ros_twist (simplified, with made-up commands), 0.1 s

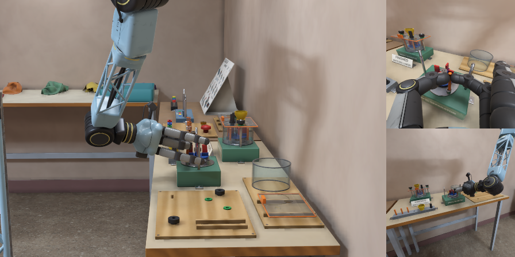R 492 -123 112, 97 8 -25, 9 -100 0, 1, tips 0 -14 158, 30 106 172, 0 10 160, -30 95 176. Camera 5 -1648 484, 31 93 -20, 95 -31 0

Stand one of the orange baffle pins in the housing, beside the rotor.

twist: {linear: {x: 0.007, y: 0.004, z: 0.000}, angular: {x: -0.01, y: -0.04, z: 0.13}}
gripper: {position: 0.000}
thumb: {thumb_x: 0.000, thumb_y: 0.000, thumb_z: 0.000}
index: {index_x: 0.000, index_y: 0.000, index_z: 0.000}
middle: {middle_x: 0.000, middle_y: 0.000, middle_z: 0.000}
ring: {ring_x: 0.000, ring_y: 0.000, ring_z: 0.000}
